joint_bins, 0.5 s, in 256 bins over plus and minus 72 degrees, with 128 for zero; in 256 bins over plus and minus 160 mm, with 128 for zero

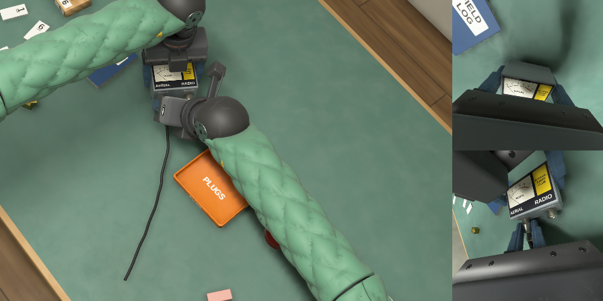R joints 83 50 -92 94 -88 41 -153, 924 -207 31, 43 53 -73, 34 -85 -42, 17. L joints 89 -11 -97 30 -81 87 -118, 990 -206 28, -7 -3 -100, 37 -93 0, 85. Torso joints 553. Camera 286 -305 1184, 45 -3 -89, 21 -97 13

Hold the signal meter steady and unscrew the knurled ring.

143 115 106 141 51 168 158 0 128 128 128 128 128 128 128 174 128
